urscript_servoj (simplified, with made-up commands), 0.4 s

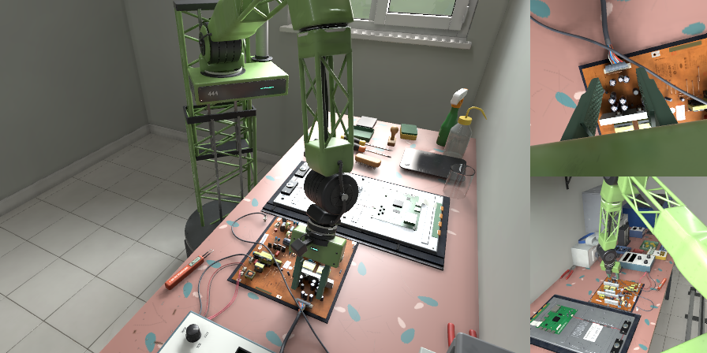R joints -4 61 103 -89 17 136, 922 -7 834, 28 -27 -92, -70 -71 0, 47. Torso joints 816. Base. Camera 1366 -247 1468, -80 25 -55, 30 95 0
servoj([-0.0745, 1.0699, 1.7969, -1.5570, 0.2992, 2.3662])
rq_move(139)
set_torso([0.816])
set_base([0.000, 0.000, 0.0000])

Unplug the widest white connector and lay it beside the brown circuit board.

servoj([-0.0661, 1.1028, 1.7717, -1.5941, 0.2966, 2.3960])
set_base([0.000, 0.000, 0.0002])
